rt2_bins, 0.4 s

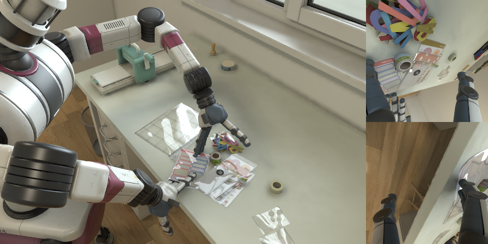R 613 -77 -16, 33 41 -85, 21 85 49, 126, tips 0 -76 145, 23 73 147, 0 74 147, -23 103 129. L 737 111 65, 44 -46 -77, 83 -10 54, 126, tips 0 76 145, 23 -102 130, 0 -101 130, -23 -101 130. Camera 760 -662 835, -15 74 -65, 98 17 -3

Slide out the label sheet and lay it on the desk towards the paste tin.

0 122 126 130 127 128 120 0 128 128 128 128 128 128 128 128 128 128 128 128 126 125 141 129 128 128 0 128 128 128 128 126 126 128 128 128 128 128 128
